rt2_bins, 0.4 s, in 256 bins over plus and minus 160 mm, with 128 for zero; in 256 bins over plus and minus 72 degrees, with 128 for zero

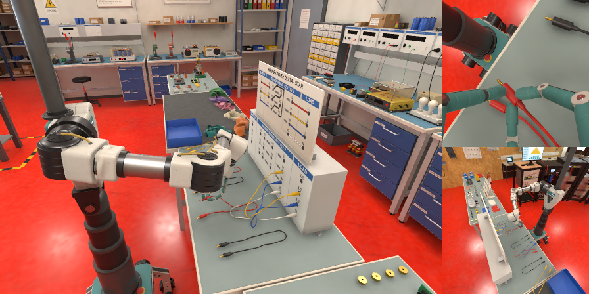R 466 2 869, -45 7 -89, 89 5 -45, 15, tips 0 -20 200, 10 1 196, -10 1 196. Base. Camera 285 -882 1619, 24 85 -48, 96 -27 -1

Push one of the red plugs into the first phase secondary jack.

0 178 122 175 118 83 183 239 128 128 128 128 128 128 128 128 128 128 128 128
